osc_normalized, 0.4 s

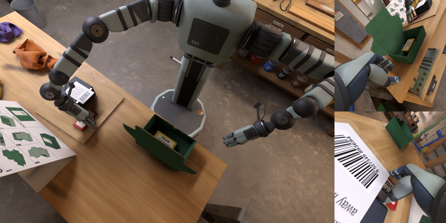R 549 -382 23, 0 -1 -100, 11 99 -1, 73, tips 13 -3 104, 17 80 107, 3 86 105, -10 86 102. L 418 240 161, -1 -22 -98, -76 64 -13, 26, tips 13 -20 104, 17 -59 105, 4 -59 105, -10 -59 102. Base. Camera 740 19 805, -45 -8 -89, -37 92 11

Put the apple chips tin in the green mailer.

[0.000, 0.000, 0.000, 0.000, 0.000, 0.000, -0.56, -0.005, 0.047, -0.001, -0.002, 0.030, 0.001, 0.000, -0.053, 0.002, 0.001, -0.043, 0.000, 0.000, 0.000, 0.000, 0.000, 0.000, 0.000, 0.34, 0.000, 0.000, 0.000, 0.000, 0.000, 0.000, 0.000, 0.000, 0.000, 0.000, 0.000, 0.000, 0.000, 0.000, 0.000]
